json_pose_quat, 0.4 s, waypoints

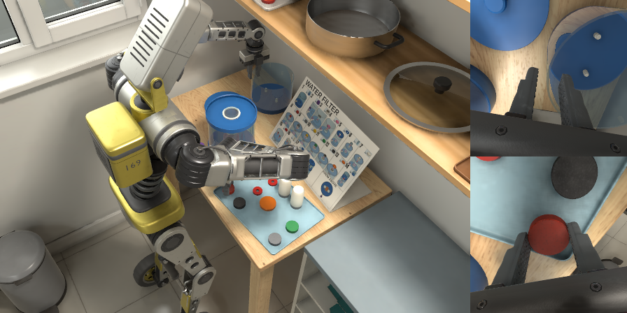R 260 -46 791, 0 0 -100, -77 -64 0, 43. L 605 290 930, 0 0 -100, 99 -11 0, 25. Base. Camera -286 -911 2134, 36 55 -75, 83 -56 0
{"right": {"position": [0.260, -0.046, 0.791], "rotation": [0.000, 0.906, -0.423, 0.000], "gripper": 0.043}, "left": {"position": [0.605, 0.290, 0.930], "rotation": [0.001, 0.746, 0.666, 0.000], "gripper": 0.025}, "base": [0.000, 0.000, 0.000]}

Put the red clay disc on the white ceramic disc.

{"right": {"position": [0.273, -0.030, 0.885], "rotation": [0.001, 0.906, -0.423, 0.001], "gripper": 0.033}}
